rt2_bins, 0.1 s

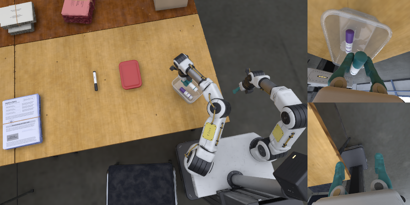R 411 -191 85, 0 0 -100, 0 -100 0, 72. L 516 112 99, -28 -25 -93, 52 -85 7, 22. Camera 93 380 1264, 28 -4 -96, -19 -98 -2

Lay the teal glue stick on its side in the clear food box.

0 128 128 128 128 128 128 0 128 127 118 128 128 128 211
